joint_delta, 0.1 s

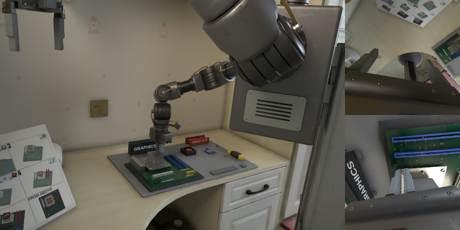R joints 61 34 -85 71 -71 -19 58, 534 -312 812, 0 0 -100, -91 42 0, 8. L joints 138 25 -133 84 -78 44 137, 556 310 1306, 0 0 -100, 0 -100 0, 110. Torso joints 850. Base. Camera 9 787 1351, 38 -88 -27, -91 -41 7

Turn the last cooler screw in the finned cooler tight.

R467495574487466461802497 L500500500501500500501500
